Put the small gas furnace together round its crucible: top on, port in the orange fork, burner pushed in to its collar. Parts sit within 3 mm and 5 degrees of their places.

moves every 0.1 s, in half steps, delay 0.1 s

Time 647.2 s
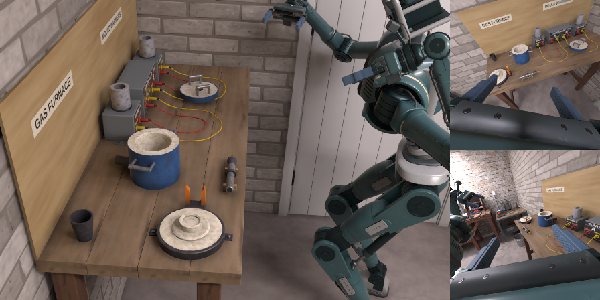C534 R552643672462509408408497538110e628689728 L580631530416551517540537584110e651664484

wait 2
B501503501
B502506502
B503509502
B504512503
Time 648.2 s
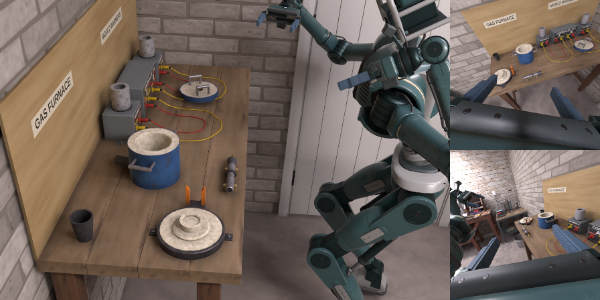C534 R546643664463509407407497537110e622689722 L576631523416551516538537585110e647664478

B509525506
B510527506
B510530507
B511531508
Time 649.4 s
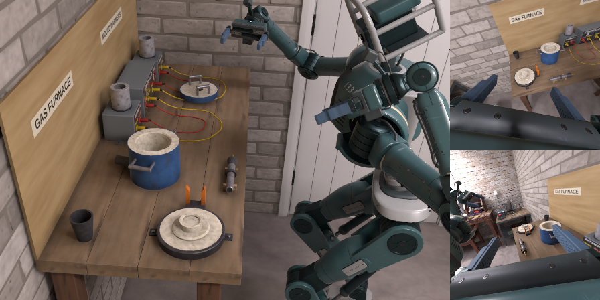C534 R514643619470509405405497530110e586689684 L555631480415551510532537587110e630664443

B515540510
B514540510
B513539510
B513538510
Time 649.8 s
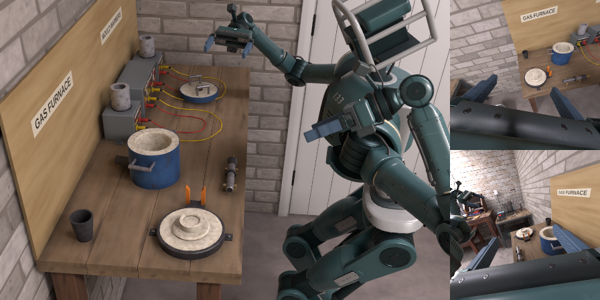C534 R501643600473509404404497527110e572689668 L547631463414551507529537588110e623664427

B514538510
B513537509
B513536509
B512534509
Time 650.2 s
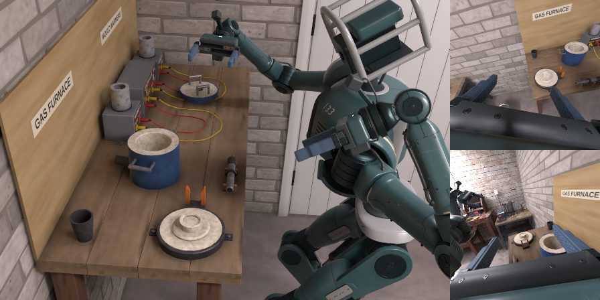C534 R491643582476509403403497524110e560689652 L540631446414551505527537589110e617664413

B512532508
B511531508
B510529507
B509526507
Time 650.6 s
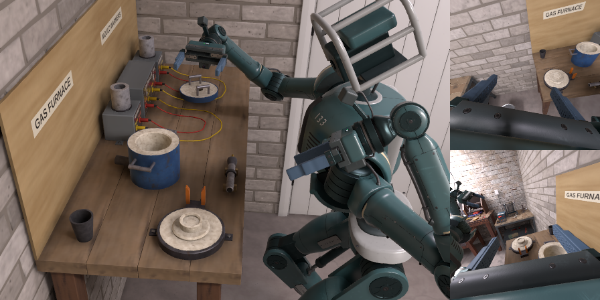C534 R482643567478509403402497521110e549689637 L535631432414551502524537590110e613664400

B509524506
B508522506
B507520505
B506517504
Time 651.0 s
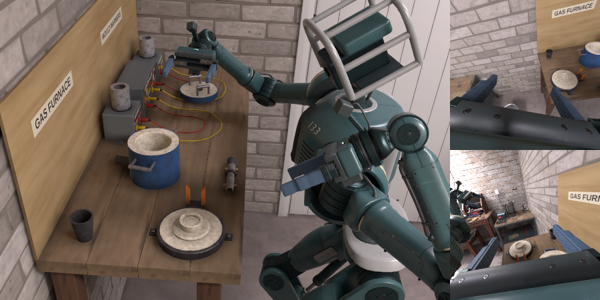C534 R476643555480509402402497520110e541689627 L531631422414551501523537590110e609664391

B505514503
B504511503
B503508502
B502505501
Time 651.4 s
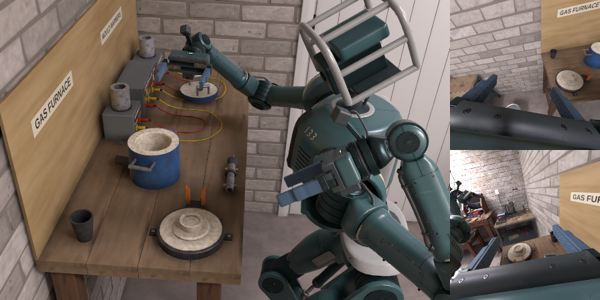C534 R472643549481509402402497519110e537689620 L529631416414551500522537590110e608664385

hold
hold
hold
R498504498503498505460 L490508490500500498472
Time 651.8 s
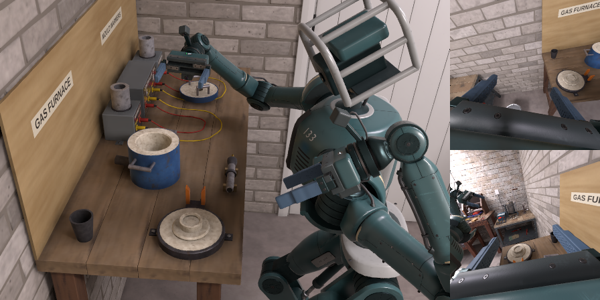C534 R472643548481509402402497519110e536689619 L529631415414551500522537590110e607664384

R492508494505496513460 L474518475501500496500
R485512489509494522460 L454530459503500493500
R483516488515492529460 L438540446502498491500
R478520485519490537462 L423548444502498489500
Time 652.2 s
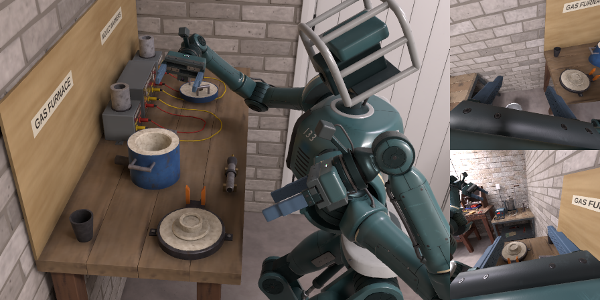C534 R470645547483511402402487516090e534689617 L523634410416554500523535591089e605666383

R474524483521486545500 L410552449503498487500
R472526484521484548500 L400556457503498485500
R471530482524484550500 L394558467503498485500
R472528484524482552500 L392556484503498485500
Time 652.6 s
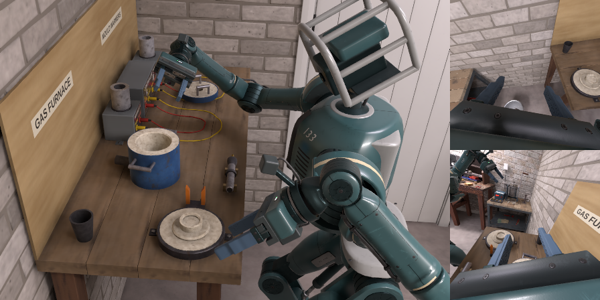C534 R465650543487521403410456502054e527687612 L505645398421562501525531592082e599664380

R474528485524480550500 L388552497503498485500
R475528487523480548500 L388550511503496487500e389476474
R475528489523478548500 L387548524503496487500e378490479
R477526491523476548500 L391544535503498487500e368500489
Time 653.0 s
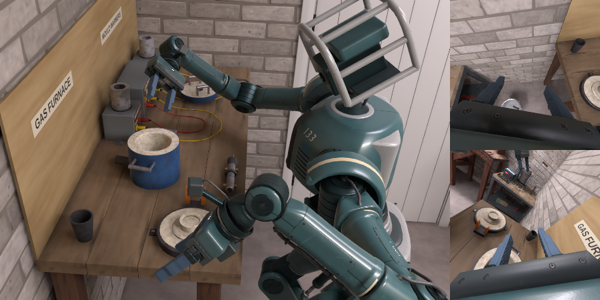C534 R459656540490533406434427481052e522684606 L481657397429570501527525593082e581657374

R478526495523476548500 L393542543503498487500
R479526497525474546500 L396542555503498487500
R479524499524472544500 L402542566503498487500
R480522503522470544500 L413540576503498487500
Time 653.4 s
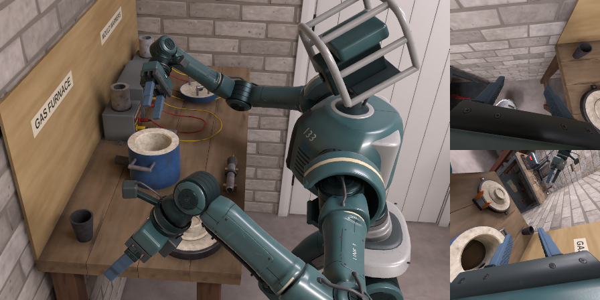C534 R454662538494549413473415455052e517680602 L455668407438578503528519594082e552659373

R481522504522470544500 L419536586503498487500
R481520506524468544500 L427536595503498487500e386516559
R482520510526466541500 L435534601503498487500e400508564
R483516514525464539500 L445532607504498489500
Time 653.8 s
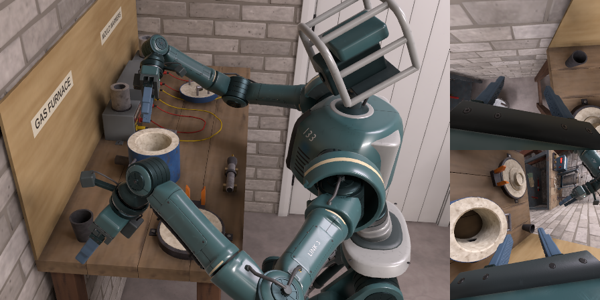C534 R450667539495562421513422438052e514675598 L438677426446584505528513595082e525664383

R481516517523464538500 L453530609504498489500
R482512519523464538500 L458528612504498489500
R483510522525462537500 L461526614504498489500
R483506526527462535500 L463526615504498489500
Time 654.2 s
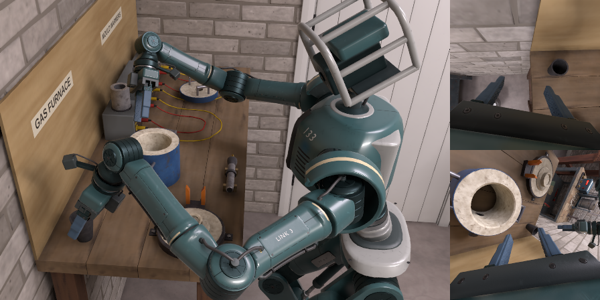C534 R446670542496572431545440434052e512669595 L428683447454588506528508596082e506665400

R486504528526460533500 L462528611504498489500
R486500530526458531500 L467536596504498489500
R487498532525458529500 L472542576504498491500
R487494534527458527500 L480542546503500493500
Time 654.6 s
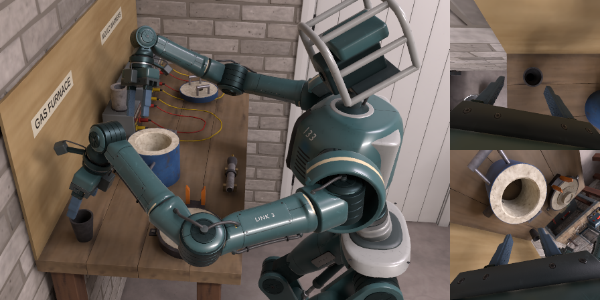C534 R443671548495583444576467444052e510662592 L420690471462592508527503596082e494665420

R488496536526458525500 L488536521
R488508529521464522500 L495520505502500500500
R491524523519470518500
R492548512513480511500
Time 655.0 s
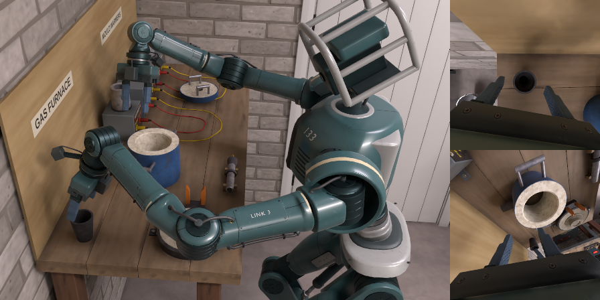C534 R440672556492591460595494468052e510656590 L418698477465593509527500596082e492667427

R494564501508488506500
R495560495503494503500
R497544495e507524511
R499524496
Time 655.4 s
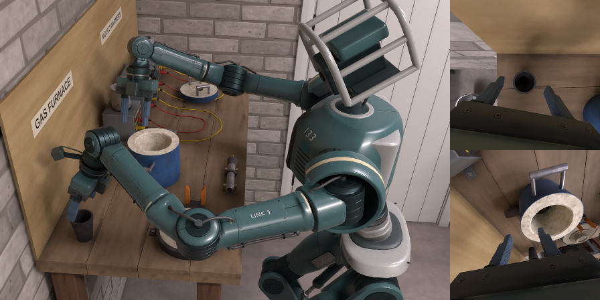C534 R439684556491593464597500476052e510663592 L418698477465593509527500596082e492667427

hold
hold
hold
L502512500
L502526502500500498500
